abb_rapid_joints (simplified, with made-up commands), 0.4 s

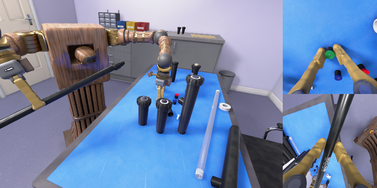R joints 85 47 117 94 86 88 126, 555 -225 179, 31 29 -91, -93 -9 -35, 20. L joints 99 49 72 91 -85 -78 70, 509 299 17, 0 0 -100, -50 87 0, 18. Torso joints 244. Camera 999 -163 418, -71 49 -50, 54 84 4
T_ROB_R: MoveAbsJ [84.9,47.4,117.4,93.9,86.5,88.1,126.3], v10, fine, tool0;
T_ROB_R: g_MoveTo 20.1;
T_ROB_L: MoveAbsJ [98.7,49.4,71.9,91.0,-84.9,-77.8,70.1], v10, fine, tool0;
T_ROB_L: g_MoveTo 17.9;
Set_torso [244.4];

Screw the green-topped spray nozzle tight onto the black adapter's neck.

T_ROB_R: MoveAbsJ [84.9,47.5,117.4,93.9,86.5,88.1,126.2], v10, fine, tool0;
T_ROB_R: g_MoveTo 0.4;
T_ROB_L: MoveAbsJ [102.3,45.5,72.0,87.4,-79.8,-84.9,74.8], v80, fine, tool0;
T_ROB_L: g_MoveTo 0.8;
